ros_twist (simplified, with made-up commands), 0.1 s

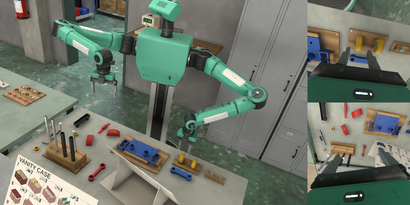R 485 -221 423, 0 0 -100, -10 99 0, 110. L 421 265 119, 0 1 -100, 21 98 1, 48. Base. Camera 1537 269 1141, -82 -16 -55, -26 96 10

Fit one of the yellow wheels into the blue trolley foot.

right_twist: {linear: {x: 0.000, y: 0.000, z: 0.000}, angular: {x: 0.00, y: 0.00, z: 0.00}}
right_gripper: {position: 0.110}
left_twist: {linear: {x: -0.003, y: 0.003, z: -0.013}, angular: {x: 0.00, y: 0.00, z: 0.00}}
left_gripper: {position: 0.048}
cmd_vel: {linear: {x: 0.000, y: 0.000}, angular: {z: 0.00}}
